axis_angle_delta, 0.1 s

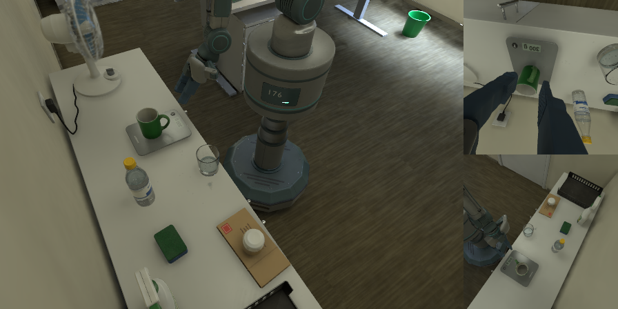R 347 -327 177, 30 -44 -85, 83 56 0, 42. Camera 1044 10 862, -59 -13 -80, -24 97 2

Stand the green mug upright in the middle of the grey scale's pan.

done
